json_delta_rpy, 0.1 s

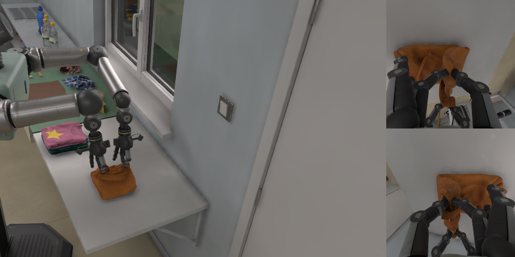R 449 -29 882, 18 -22 -96, -38 88 -28, 1, tips 0 -11 144, 23 77 145, 0 8 145, -23 78 145. L 554 14 883, 3 -28 -96, 38 -89 27, 1, tips 0 9 145, 23 -87 141, 0 -10 146, -23 -83 143. Base. Camera 534 -1393 2049, 19 81 -55, 98 -14 12

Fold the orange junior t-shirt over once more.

{"right": {"position": {"x": -0.6, "y": 0.9, "z": -0.9}, "rotation": {"roll": -0.2, "pitch": 0.0, "yaw": 0.2}, "grip": 0.00}, "left": {"position": {"x": -0.1, "y": 1.0, "z": -0.9}, "rotation": {"roll": -0.2, "pitch": -0.3, "yaw": 0.0}, "grip": 0.00}}
